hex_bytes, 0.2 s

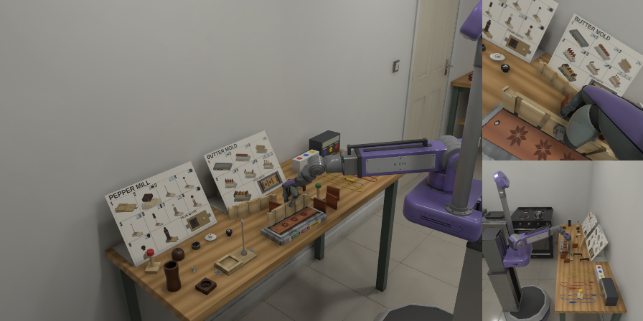R 155 901 1559, -13 98 -14, -64 2 77, 7, tips 14 35 122, 21 57 122, 4 58 123, -8 31 78, -18 32 70. Base. Camera 1865, -2 40 91, 100 5 0

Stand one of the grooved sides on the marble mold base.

7F47FF83C800800800FFF800800800800800800800800800800800800800800800800800800
